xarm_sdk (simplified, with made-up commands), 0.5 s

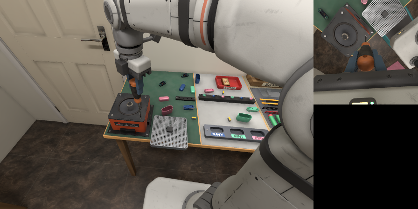R 347 280 266, 0 0 -100, -61 -79 0, 31. Base. Head 8 48. Camera 1 161 580, 66 9 -74, 14 -99 0
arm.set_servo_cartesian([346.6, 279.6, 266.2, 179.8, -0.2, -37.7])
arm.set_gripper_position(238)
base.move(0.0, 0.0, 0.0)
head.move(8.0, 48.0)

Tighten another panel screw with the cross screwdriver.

arm.set_servo_cartesian([350.5, 280.7, 263.0, 179.7, -0.3, -104.9])
arm.set_gripper_position(167)
